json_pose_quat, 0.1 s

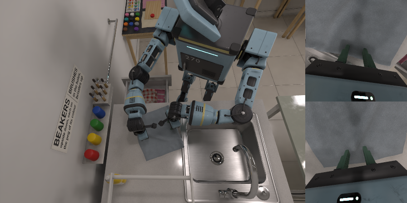R 600 -131 942, -8 8 -99, 67 74 1, 40. L 477 -19 942, 11 -10 -99, -67 -75 0, 40. Base. Camera 782 149 1975, -34 -30 -89, -48 87 -11
{"right": {"position": [0.600, -0.131, 0.942], "rotation": [0.052, -0.359, -0.932, -0.023], "gripper": 0.040}, "left": {"position": [0.477, -0.019, 0.942], "rotation": [0.027, 0.932, -0.355, 0.070], "gripper": 0.040}, "base": [0.000, 0.000, 0.000]}

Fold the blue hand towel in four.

{"right": {"position": [0.602, -0.135, 0.934], "rotation": [0.051, -0.359, -0.932, -0.023]}, "left": {"position": [0.478, -0.020, 0.934]}}
